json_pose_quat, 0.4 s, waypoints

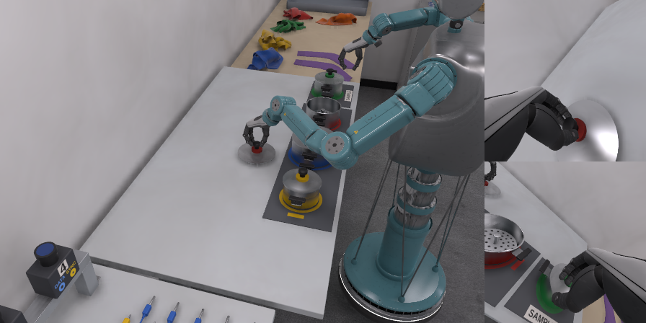R 439 -300 1023, 0 0 -100, 98 17 0, 26, tips 15 26 124, 21 67 125, 4 67 125. L 579 271 903, 0 1 -100, -100 -2 0, 21, tips 16 -28 124, 21 -65 125, 3 -63 125. Base. Camera -59 1418 1796, 42 -68 -60, -85 -52 0
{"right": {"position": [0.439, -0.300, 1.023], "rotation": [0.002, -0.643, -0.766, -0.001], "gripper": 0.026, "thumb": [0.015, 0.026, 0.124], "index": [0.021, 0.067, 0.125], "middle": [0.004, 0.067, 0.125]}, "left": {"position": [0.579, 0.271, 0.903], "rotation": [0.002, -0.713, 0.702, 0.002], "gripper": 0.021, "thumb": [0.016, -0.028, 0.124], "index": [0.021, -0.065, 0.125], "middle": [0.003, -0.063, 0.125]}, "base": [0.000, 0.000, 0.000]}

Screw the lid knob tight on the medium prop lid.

{"right": {"position": [0.440, -0.299, 1.023], "rotation": [0.002, -0.643, -0.766, 0.000]}, "left": {"position": [0.579, 0.273, 0.900], "rotation": [0.001, -0.391, 0.920, 0.003], "gripper": 0.006, "thumb": [0.018, -0.052, 0.116], "index": [0.020, -0.048, 0.119], "middle": [0.004, -0.056, 0.123]}}
